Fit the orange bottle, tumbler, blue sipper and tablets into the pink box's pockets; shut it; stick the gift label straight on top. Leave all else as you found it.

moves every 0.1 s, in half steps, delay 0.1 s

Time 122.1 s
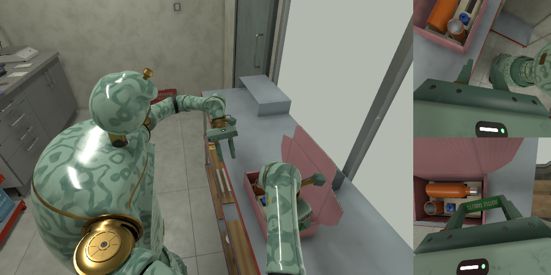C536 R558644356543588517536500407074e519614277 L513645418520581445406500466040e454623497

R444520569499532502500e524452574
R472542548502524501500e514474559
R499564525502512501500e507500532
R509562508502504501500e502510513
R504548500e501506503
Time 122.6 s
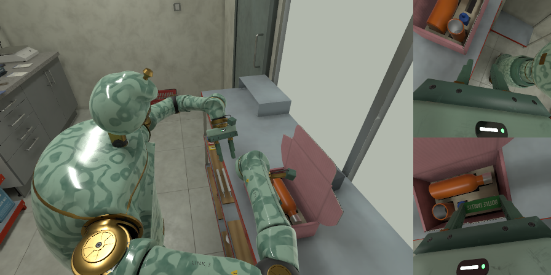C536 R550655369546589507516500401074e524605292 L513645418520581445406500466040e454624497

R500524500e500498500
Re500492500
hold
hold
hold
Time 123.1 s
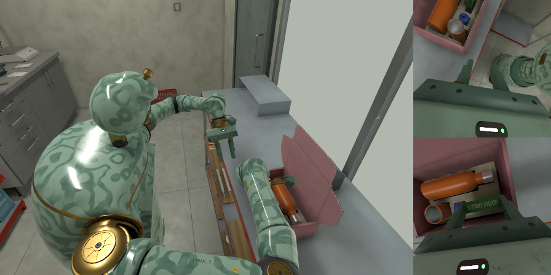C536 R550660370546589508516500401074e524605293 L513645418520581445406500466040e454624497

R501510498499498497500
R503520499500498496500
R502522501500498496500
R500518500
R498516499
